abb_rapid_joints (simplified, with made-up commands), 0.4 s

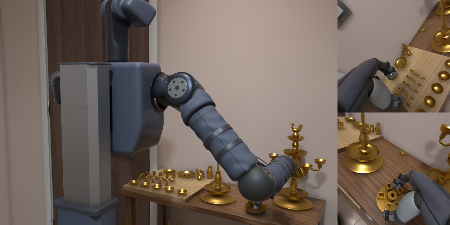R joints -21 45 14 102 77 -58 -18, 397 -378 39, -9 34 -93, 97 24 0, 58, tips 15 12 124, 23 83 126, 7 85 125, -10 41 57, -21 40 52. L joints 96 53 -103 129 -122 58 -124, 461 118 243, 0 0 -100, -86 50 0, 47, tips 15 -16 124, 24 -78 126, 7 -77 125, -10 -40 66, -22 -39 59. Torso joints 726. Base. Camera -876 -654 529, 89 45 -12, 45 -89 0
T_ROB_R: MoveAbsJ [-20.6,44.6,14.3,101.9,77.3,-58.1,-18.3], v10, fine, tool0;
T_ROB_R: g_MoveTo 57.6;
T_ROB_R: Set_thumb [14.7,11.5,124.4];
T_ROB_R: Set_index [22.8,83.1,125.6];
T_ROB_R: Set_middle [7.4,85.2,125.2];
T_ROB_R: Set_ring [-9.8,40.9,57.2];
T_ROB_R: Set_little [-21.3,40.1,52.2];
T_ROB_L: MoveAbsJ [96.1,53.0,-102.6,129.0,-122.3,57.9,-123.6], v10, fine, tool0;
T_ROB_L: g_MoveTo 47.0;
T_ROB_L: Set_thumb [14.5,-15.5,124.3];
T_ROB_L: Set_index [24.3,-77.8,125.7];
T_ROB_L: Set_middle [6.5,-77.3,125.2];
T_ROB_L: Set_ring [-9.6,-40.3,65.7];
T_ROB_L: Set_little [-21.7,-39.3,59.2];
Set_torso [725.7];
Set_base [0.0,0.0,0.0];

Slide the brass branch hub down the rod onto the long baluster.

T_ROB_R: MoveAbsJ [-21.8,50.5,20.0,117.7,75.8,-64.5,-0.4], v300, fine, tool0;
T_ROB_R: g_MoveTo 42.9;
T_ROB_R: Set_thumb [16.3,31.1,121.7];
T_ROB_R: Set_index [23.2,72.3,124.8];
T_ROB_R: Set_middle [6.1,75.0,123.4];
T_ROB_R: Set_ring [-10.2,42.3,56.0];
T_ROB_R: Set_little [-21.2,40.8,51.6];
T_ROB_L: Set_thumb [14.6,-15.5,124.3];
T_ROB_L: Set_middle [6.6,-77.4,125.2];
T_ROB_L: Set_ring [-9.6,-40.2,65.1];
T_ROB_L: Set_little [-21.5,-39.3,59.2];
